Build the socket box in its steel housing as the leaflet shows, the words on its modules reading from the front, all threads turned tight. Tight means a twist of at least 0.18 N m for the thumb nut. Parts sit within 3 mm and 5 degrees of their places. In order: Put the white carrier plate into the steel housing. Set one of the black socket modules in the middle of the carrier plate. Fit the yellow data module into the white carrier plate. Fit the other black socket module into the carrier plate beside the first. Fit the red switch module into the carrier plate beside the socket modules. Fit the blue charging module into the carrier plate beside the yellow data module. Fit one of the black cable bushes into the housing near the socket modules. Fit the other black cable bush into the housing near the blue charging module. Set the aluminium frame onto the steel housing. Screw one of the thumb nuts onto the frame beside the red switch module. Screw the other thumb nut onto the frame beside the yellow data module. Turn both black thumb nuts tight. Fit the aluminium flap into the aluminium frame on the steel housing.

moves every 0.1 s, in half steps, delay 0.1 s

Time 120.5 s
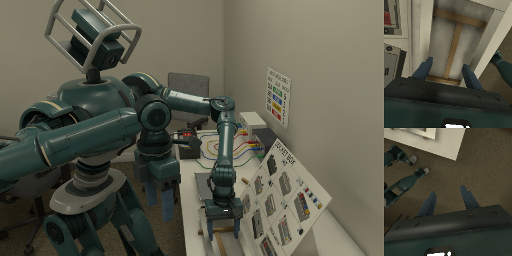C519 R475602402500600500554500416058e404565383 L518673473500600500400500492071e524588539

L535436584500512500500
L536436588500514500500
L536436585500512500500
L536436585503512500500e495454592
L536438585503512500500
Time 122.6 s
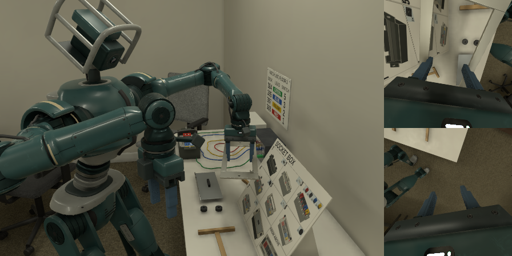C519 R477602405500600500556500417058e406565384 L538635529500600500401500516071e517567598

B496504514
B496504515
B496504516
B495504517
B495504517
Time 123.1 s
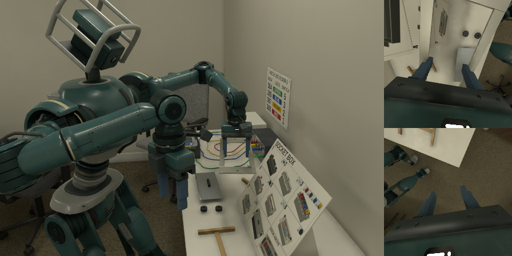C519 R482602412500600500561500421058e412565387 L536635539500600500401500510071e512567607

B495504516
B496504515
B496504513
B497503512
B497502510
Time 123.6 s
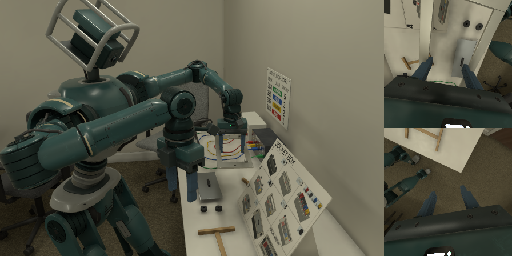C519 R487602419500600500566500424058e420565391 L533635550500600500400500504071e504567617

B498502508
B499502505
hold
B499500502
B499500503
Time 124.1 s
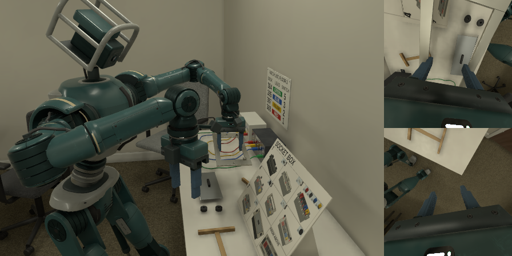C519 R489602422500600500567500426058e422565392 L533635553500600500400500502071e502567619

B498501505
B498502508
B497503510
B497504512
B496504514
